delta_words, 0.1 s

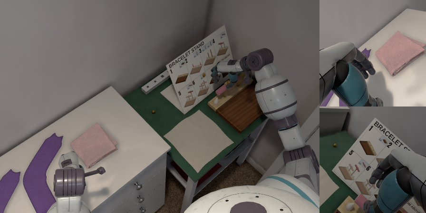R 301 1157 903, -1 100 2, -83 -2 56, 42, tips 22 27 153, 30 89 154, 6 89 154. L -309 1100 419, 0 100 0, 52 -1 -86, 60, tips 21 -18 153, 30 -98 154, 6 -98 154. Base. Camera 1364, 0 83 55, 100 0 0

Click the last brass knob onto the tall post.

R left 44 down 23 near 35 tipaway 0 open 1t500500500i500500500m500500500 L right 0 open 1t500500500i500500500m500500500 B500500500
